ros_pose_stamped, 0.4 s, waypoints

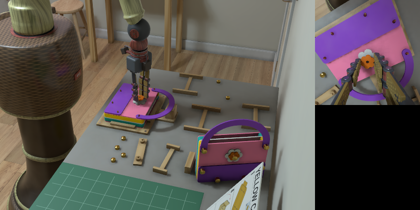R 485 -37 89, -1 0 -100, 43 90 0, 31. Base. Camera 926 -1307 973, -23 79 -57, 96 28 0
pose: {position: {x: 0.4850, y: -0.0366, z: 0.0895}, orientation: {x: -0.219, y: -0.976, z: 0.001, w: 0.007}}
gripper: {position: 0.0313}
base: {forward: 0.0000, left: 0.0000, turn_left: 0.000}

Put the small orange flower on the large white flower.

pose: {position: {x: 0.4849, y: -0.0366, z: 0.0814}, orientation: {x: -0.219, y: -0.976, z: 0.001, w: 0.006}}
gripper: {position: 0.0281}
base: {forward: -0.0002, left: -0.0006, turn_left: 0.000}
